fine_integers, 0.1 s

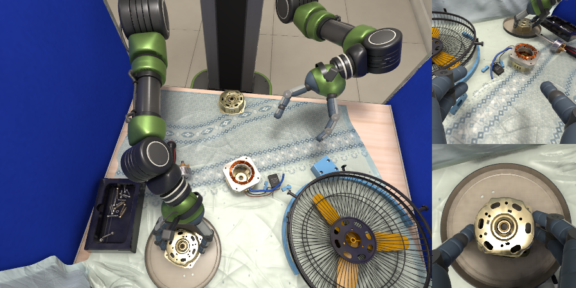R 812 -13 26, 55 -2 -83, -4 -100 -1, 70, tips 0 -44 145, 12 43 147, -12 43 147. L 512 233 119, 78 -40 -48, -45 -89 0, 96, tips 0 57 145, 12 -55 147, -12 -56 147. Camera 851 97 641, -45 -10 -89, -14 99 -4
81169,-1251,2612,30023,-655,9009,7016,0,-4382,14522,1151,4339,14701,-1152,4349,14665,51193,23350,11935,24479,-5886,14447,9569,0,5727,14495,1151,-5541,14684,-1152,-5562,14659

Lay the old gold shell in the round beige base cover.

81175,-1243,2668,30019,-647,9023,5534,0,-405,13409,1151,1108,14054,-1151,1033,13951,51195,23329,11933,24468,-5890,14452,9544,0,5699,14500,1152,-5600,14647,-1151,-5517,14609
